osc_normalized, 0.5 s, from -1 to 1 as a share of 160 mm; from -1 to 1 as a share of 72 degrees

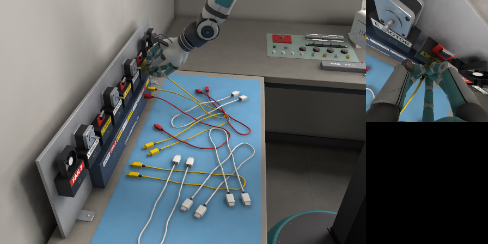R 691 -349 147, 70 -27 -65, -52 -83 -22, 6, tips 0 -9 142, 7 -2 141, 5 8 142, -4 14 144, -11 -9 144. Camera 723 708 688, -10 -80 -59, -99 14 -1

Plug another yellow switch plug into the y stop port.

[0.006, 0.002, -0.004, 0.000, 0.000, 0.000, 0.88, 0.000, 0.022, -0.019, -0.022, 0.003, -0.027, -0.015, -0.024, -0.027, 0.019, -0.024, -0.032, 0.025, 0.007, -0.031]
